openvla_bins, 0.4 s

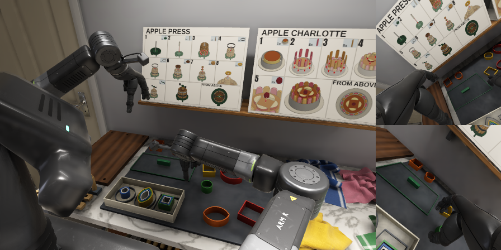R 2 172 828, 3 86 51, 18 -50 85, 55, tips 15 12 124, 24 82 125, 7 82 125, -10 40 66, -21 39 60. L -171 -78 773, 2 88 48, -30 46 -84, 96, tips 15 12 123, 23 -106 124, 6 -106 125, -10 -40 66, -21 -39 60. Base. Camera 1505, -2 -88 -48

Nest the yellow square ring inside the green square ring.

173 109 171 123 113 120 147 128 128 128 128 128 128 128 128 128 128 128 128 128 128 128 128 128 128 128 128 128 255 128 128 128 128 128 128 128 128 128 128 128 128 128 128 128 128 128 128
